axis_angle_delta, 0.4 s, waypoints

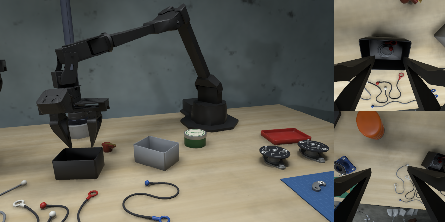R 249 -189 175, 1 -3 -100, -5 100 -3, 66. L 281 20 77, 4 1 -100, 31 95 2, 51. Camera 839 69 299, -92 28 -28, 30 95 -3

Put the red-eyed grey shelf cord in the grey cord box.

right rotation: 0.62 -0.43 0.66 0.1
left position: 0.4 -1.0 -6.1; rotation: -0.60 0.79 0.13 3.2
